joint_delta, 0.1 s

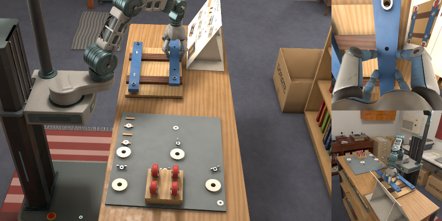R joints -20 -20 27 89 0 64 86, 537 334 96, -1 0 -100, 71 -71 0, 66, tips 0 -42 156, 43 0 157, 0 43 157, -42 0 157. Torso joints 588. Base. Camera 496 -1463 1308, 0 75 -67, 100 2 2

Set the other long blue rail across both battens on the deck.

R499498503498507503494485t500523492i463500484m501463484r536500484
